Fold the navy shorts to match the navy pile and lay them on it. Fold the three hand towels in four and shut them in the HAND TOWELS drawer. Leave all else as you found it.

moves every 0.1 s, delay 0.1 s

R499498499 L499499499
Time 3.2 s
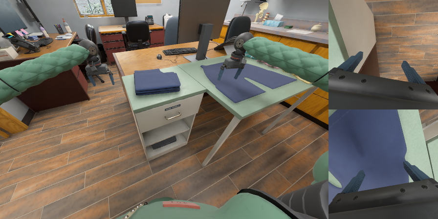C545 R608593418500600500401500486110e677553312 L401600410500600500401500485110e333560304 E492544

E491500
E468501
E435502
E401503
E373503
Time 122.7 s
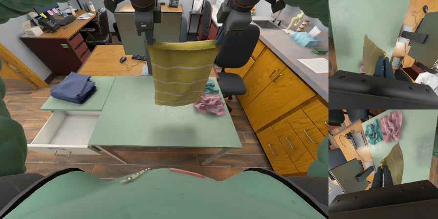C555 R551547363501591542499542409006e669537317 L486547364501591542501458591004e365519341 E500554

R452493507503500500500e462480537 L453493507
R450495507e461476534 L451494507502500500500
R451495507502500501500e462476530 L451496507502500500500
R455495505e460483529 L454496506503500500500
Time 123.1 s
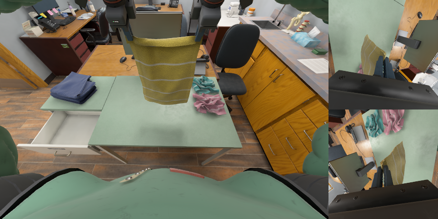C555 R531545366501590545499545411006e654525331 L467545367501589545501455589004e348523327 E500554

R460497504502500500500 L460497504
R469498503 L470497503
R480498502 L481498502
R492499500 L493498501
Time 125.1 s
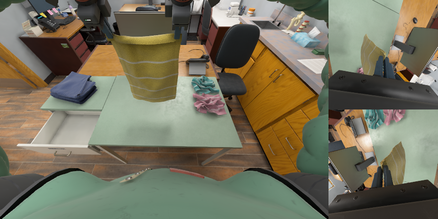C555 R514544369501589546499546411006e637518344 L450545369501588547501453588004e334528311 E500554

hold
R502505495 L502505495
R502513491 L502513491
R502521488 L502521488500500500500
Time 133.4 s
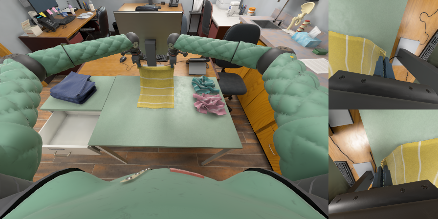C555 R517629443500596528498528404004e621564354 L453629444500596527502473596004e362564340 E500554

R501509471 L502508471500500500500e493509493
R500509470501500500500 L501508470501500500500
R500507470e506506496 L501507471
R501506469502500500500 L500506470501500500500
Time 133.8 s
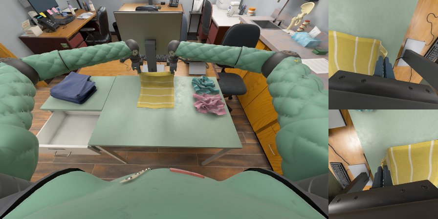C555 R517634432500596528498528404004e626566352 L454633433501596529501471596004e357566336 E500554

R500506470 L501506469502500500500
R501508470502500500500 L500508470502500500500
R500509471 L500510471
R500512472502500500500 L500512473501500500500
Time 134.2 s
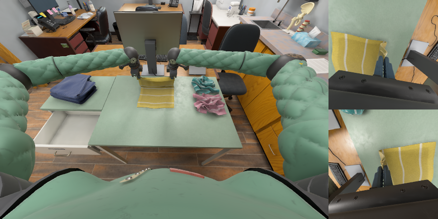C555 R517637420500595531498531405004e631568349 L453637421501595531501469595004e351568330 E500554

R500515473 L500515473502500500500e495508493
R501516475502500500500 L501517474
R501517476 L500517476502500500500
R500519477501500500500e500510498 L501518477
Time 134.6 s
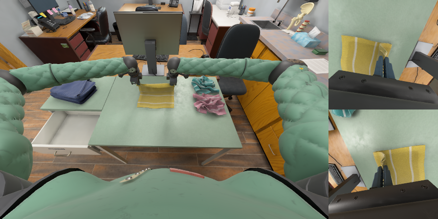C555 R517644409500594533498533406004e634572346 L453644410501594533501467594004e347571326 E500554

R500521478e499512498 L501520477
R500521479501500500500e499515497 L500521480
R501524480e499517496 L500524480
R500524482 L500524482
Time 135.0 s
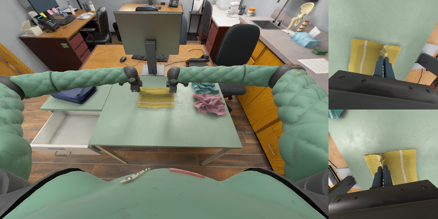C555 R517653400501594534498534406004e635577345 L453652401501594534501466594004e344575322 E500554

R501526483 L501525483
R501525485 L501525485
R501524488 L501524488
R500521491 L501522490
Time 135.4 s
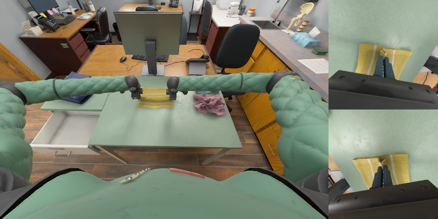C555 R517664393501594534498534406004e636583343 L453663395501594534501466594004e344580320 E500554

R500516493 L501515493501500500500e505507503
R501511495 L501510495
R501505497 L501504497
hold
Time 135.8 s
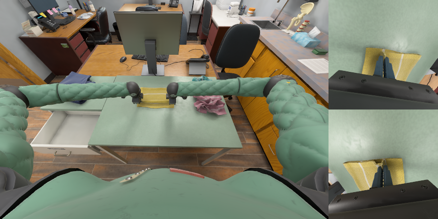C555 R517671391500594534498534406004e635588342 L453670392501594535501465594004e344583319 E500554

L500499499
hold
hold
R501498499e497497503 L501497499
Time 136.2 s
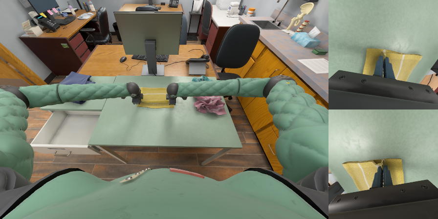C555 R517671391500594534498534406004e635588342 L453671392501594535501465594004e344583319 E500554

R501496499 L501495499
R501494499 L501494499500500501500
R501494498 L501494499
R501494498500500500500 L501494498
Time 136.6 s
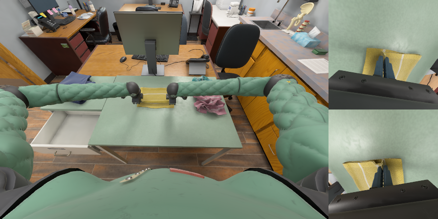C555 R517670390500594534498534406004e635586342 L453670391501594534501466594004e344583319 E500554

R501494498 L500495498
R501495499 L500496499
hold
hold
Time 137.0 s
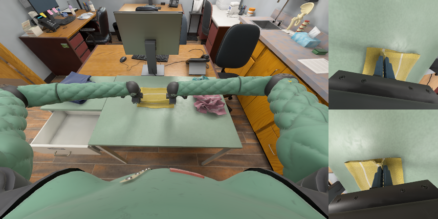C555 R517669390501594534498534406004e636586342 L453669391500594534502466594004e343582319 E500554

hold
R501499499500500500514 L501498499500500500514
R501498498 L501498498
R500497498500500500524 L501497498500500500530
R500497498 L501497498
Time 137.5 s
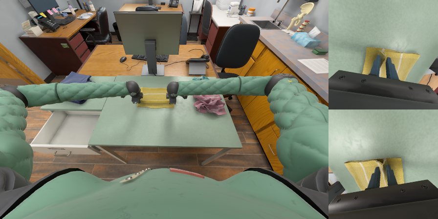C555 R517669390501594534498534406018e636586342 L453668391500594534501466594018e343582319 E500554

R501497498500500500518 L501497498500500500518
R501497498 L501497498
L501497498
L501497498
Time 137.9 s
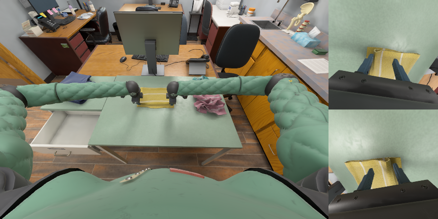C555 R517668390501594534499534406054e636585342 L453668391500594534501466594055e343582319 E500554

hold
hold
hold
R500489498499497499504 L501490496498498499504
R500479498497494499512 L502480493496494498512
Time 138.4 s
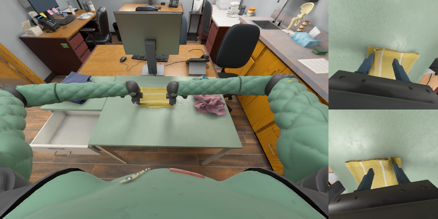C555 R517668390501594534499534406054e636585342 L453668390500594534501466594055e343582319 E500554

R499473498495491498500 L503473490494491497500
R499473499493488497503 L504473487493488497500
R497477504493486497500 L505478488493486497503
R496484511493484498503 L507485488493484498506
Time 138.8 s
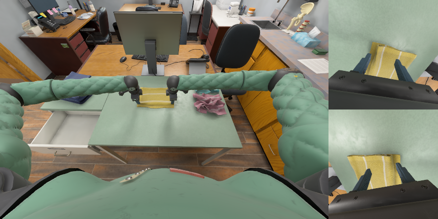C555 R516658389500596527512527404069e636579344 L454658387501596527489473596067e342579319 E500554

R494489519493483498500 L510489489493483498500
R494491526494483498503e482487514 L512491489493483498503e512502512
R494492532494483498500 L513492490493483498500
R494492535494483498503 L514492490493483498503
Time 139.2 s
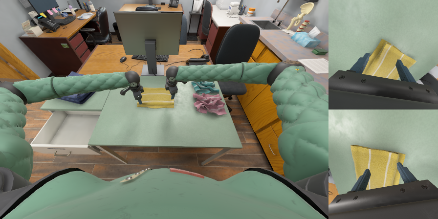C555 R514654397498598517535517408075e632572348 L457654383499599517466484592076e344579321 E500554

R493493534493484498500 L515494491493484498500
R492494533493484498503 L516495492493484498503
R491495529494483498500 L516496493494483498500
R491497523495483498500 L516497494494483498500
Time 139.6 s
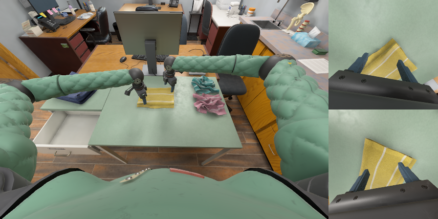C555 R511651411498600507556507418081e623569353 L463652379499600506444494583082e349581325 E500554

R491498517497483498500 L515498497496483499500
R490499512498483499500e476500510 L515499499498483500500
R489500510499482500500 L515500499499483500500
R487501510500482500500 L515501501500482500500e514507510
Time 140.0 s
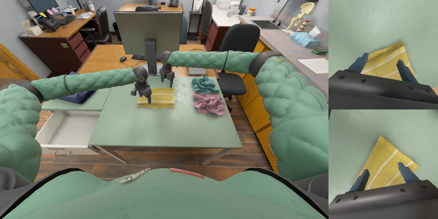C555 R506651419500600500575500434081e614568357 L469651378500600500425500566082e354585328 E500554

R485503509501482500500 L514503503500481500500
R484504508501482500500 L515503504500482500500
R483505507501482500500 L515505505500482500500
R482506506500482500500 L515506507500482500500
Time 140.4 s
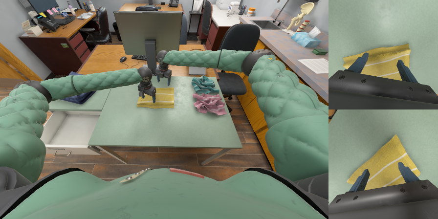C555 R500653424500600500590500456081e606569360 L475653379500600500410500544082e359588331 E500554

R481507505500482500500 L516508508500482500500
R481508504500482500500e471506507 L516508508500482500500
R481508503501483500500e472508506 L515508508501484500500
R483506501501486500500e476509504 L512507508501486500500
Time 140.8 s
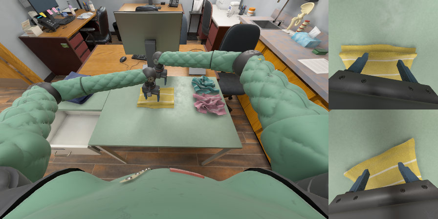C555 R492657426500600500598500481081e597570362 L481657383500600499402500519082e365593334 E500554

R487506499500489500500e479510503 L510506506500489500500
R492503500500493500500e484507502 L507504504500492500500
hold
R499499499 L502499500
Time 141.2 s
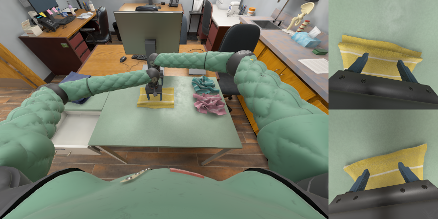C555 R486659427500600500600500498081e592572363 L485660386500600499400500503082e369596336 E500554

hold
hold
R501503499 L501504501
R502509500500499501500 L502509504
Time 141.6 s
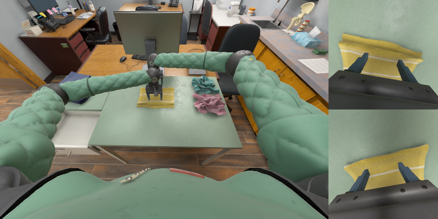C555 R485659427500600500600500498081e591572364 L485660386500600500400500502082e370596336 E500554

R502516500 L502515506
R502519500500500500497 L502518508501500500497e509506503
R501520499500500500497 L501521509501500500497
R501518500 L501518509
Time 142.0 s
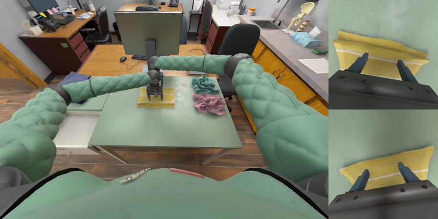C555 R486666427500600500600500499081e590575363 L485666389500600500400500502079e371598336 E500554

R502514500 L501514506
R501510499 L502509503
L502504501
hold
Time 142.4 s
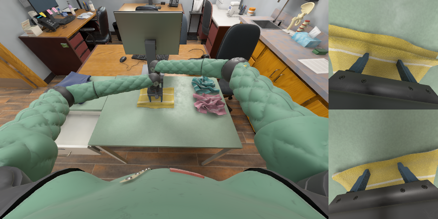C555 R486673428500600500600500499078e589579362 L485673392500600500400500502079e373601336 E500554

R501498500 L501499499
hold
hold
R501500499 L501499499
R501501499 L501501499
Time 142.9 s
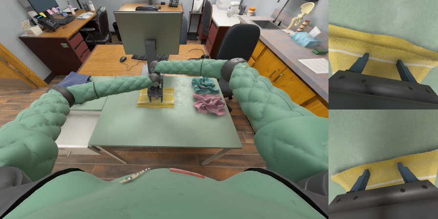C555 R486673428500600500600500499078e589580362 L486673392500600500400500502079e373601336 E500554

R501502499 L501502499
R501502499 L501502499
L501502499
hold
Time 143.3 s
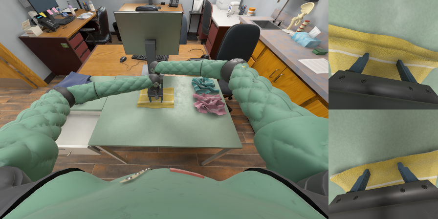C555 R486674428500600500600500499078e588580362 L486674392500600500400500502079e374601336 E500554

R501501499
R501502499500500500490 L501502499500500501490
R501501499500500500490 L501502499500500501490
R501501499500500500490 L501501499500500500490
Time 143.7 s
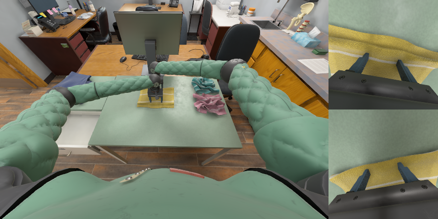C555 R486674428500600500600500499071e588581363 L486674392500600500400500502079e374602337 E500554

L500501499500500500490
R500501499501500501490 L500502499
R500501499501500501490
R501502499500500500490
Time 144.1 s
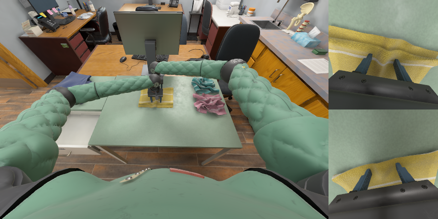C555 R486674428499600501600501498063e588581363 L486674392500600500400500502061e374602337 E500554

L500501499
R501501499500500500490 L500501499500500500490
R501501499500500500490 L500502499500500500490
R501502499500500500503
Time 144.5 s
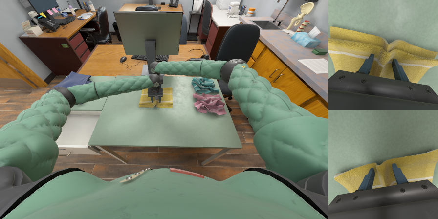C555 R486674428500600500600500498049e588581363 L486674393500600500400500502051e374602337 E500554

hold
R501501498500499501490 L501501499500500500490
R501501498500499501490 L501502499500500500490
R501502499500500500490
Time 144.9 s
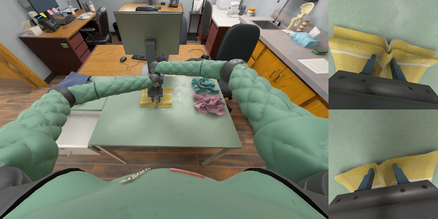C555 R486674428499600500600501499052e588581363 L486674393500600500400500502042e374602337 E500554

L500501499
R501501498501500500490 L500501499500500500490
R501502498501500500490 L500502499500500500490
R501502499 L500502499500500501503
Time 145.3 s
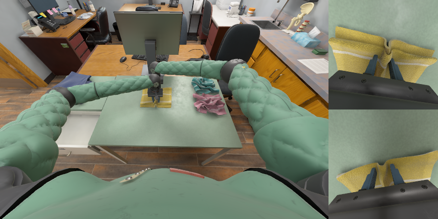C555 R486674428500600501600500499033e588581363 L486674393500600500400500502032e374602337 E500554

hold
R501501499500500500490 L501502499500500500490
R501501499500500500490 L501502499500500500490
L500502498500500500490
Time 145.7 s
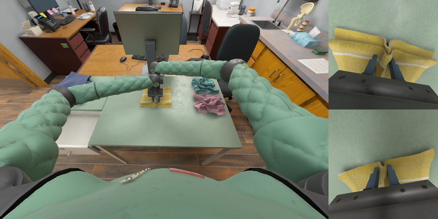C555 R486674428500600500600500498024e588581363 L486674393500600500400500502030e374602337 E500554

R501502499 L500502498
R501502499500500501490 L500502498500500500490
R501501498500500501490 L500502498500500500490
R501502498 L500502498500500501490
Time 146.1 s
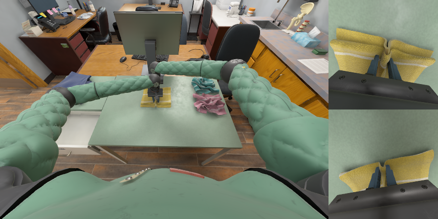C555 R486674428499600500600501498015e588581363 L486674393500600501400500502026e374602337 E500554

hold
R500501499500500500492 L501502499500500500491
R500502499500500500492
R501502498500500500494
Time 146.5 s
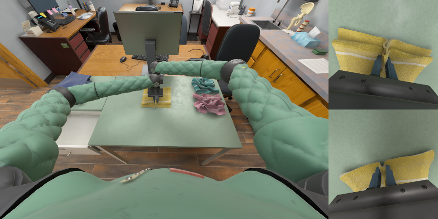C555 R486674428499600500600501498011e588581363 L486674393500600501400500502014e374602337 E500554

L500502498
R501502499500499500494 L500502498500500501493
R501502499500499500494
L500502498500500501494
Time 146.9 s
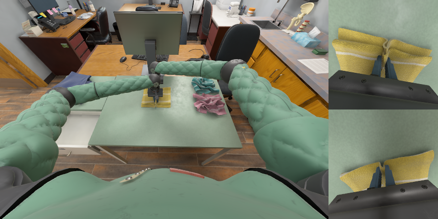C555 R486674428499600500600501499010e588581363 L486674393500600501400500502012e374602337 E500554

R501502498500500500495 L500503498500500501494
R501502498500500500495 L500502499499500501494
R501502499501500500495
L500503498500500500500
R501502498500500500500 L500502498
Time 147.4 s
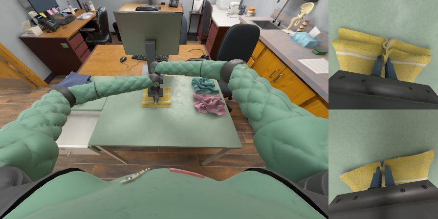C555 R486674428499600500600501499010e588581363 L486674393500600500400500502011e374602337 E500554

hold
hold
R501493498 L500494498
R502484498 L500485498
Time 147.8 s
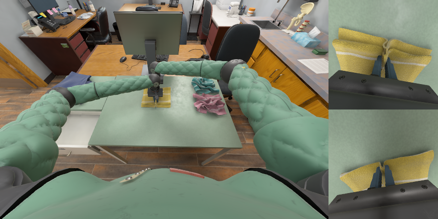C555 R486674428499600500600501499010e588581363 L486674393501600500400501502011e374602337 E500554

R502472499 L500473498500500501500
R501463499500501499500 L500464498
R500455498500503499500e498480504 L499456498499502501500e500481509
R500453497500505500500e500478504 L497454497499505501500
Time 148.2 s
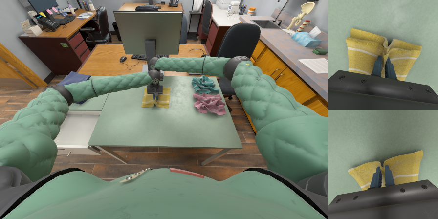C555 R486665428500600500600500498010e591576362 L485664392500600501400500502011e372598337 E500554

R499450496500507500500 L492451497500507501500
R497450494500509500500 L486451496500509501500
R496460492500511500500 L482461494499511500500
R495470491500512500500 L480470493499512500500
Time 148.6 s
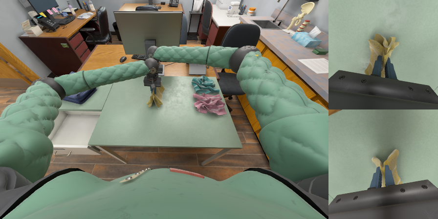C555 R485645426500600500599500489010e593566364 L482645391499600500401499511011e368588338 E500554

R493481488500515501500 L477480491500515501500
R491488484501517501500e495500501 L474487489501517502500
R489491479501519501500e495500501 L470491486500519502500
R486492474501519501500e494502501 L466492483500519502500
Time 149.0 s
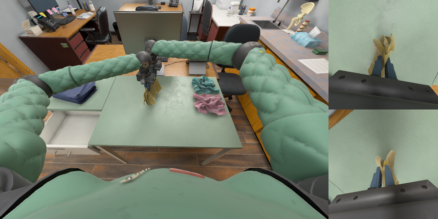C555 R482637422499600501595501469010e595563364 L472636388499600501405499531010e359582334 E500554

R484494471500519502500e493506501 L463494482500519502500
R482494468500519502500e492507501 L461494481500519502500
R480495467501519502500e489506502 L459495481500519501500
R480496468501518501500e488506502 L460495482501518501500
